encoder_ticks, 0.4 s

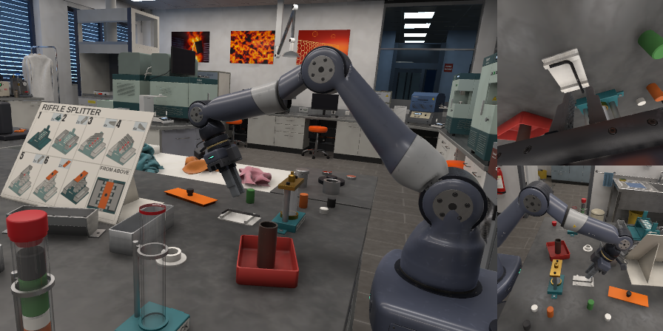R joints -1 54 52 -1 103 -3, 546 3 72, -48 -3 -88, 6 -100 0, 20. Torso joints 490. Base. Camera 126 781 341, 44 -87 -22, -89 -46 5
2038,2657,2637,2032,3222,2018,20,490,0,0,2048

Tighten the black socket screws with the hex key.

2041,2481,2718,2040,3112,2015,20,490,0,0,2048
